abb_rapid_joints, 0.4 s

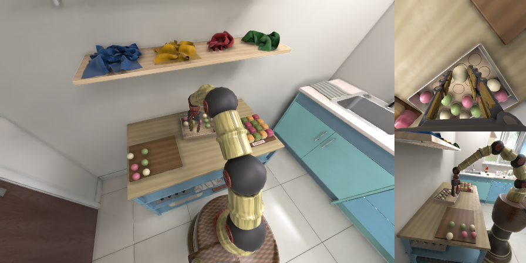R joints 2 31 26 72 1 50 39, 705 -14 950, -1 1 -100, 66 75 0, 43. Torso joints 256. Base. Camera 54 169 1742, 61 -19 -77, -29 -96 0
MoveAbsJ [1.5,31.0,26.4,72.3,0.7,50.3,39.1], vmax, fine, tool0;
g_MoveTo 42.6;
Set_torso [255.6];
Set_base [0.0,0.0,0.0];

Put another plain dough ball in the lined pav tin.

MoveAbsJ [9.7,32.4,26.1,71.1,0.2,50.6,31.3], vmax, fine, tool0;
g_MoveTo 42.3;
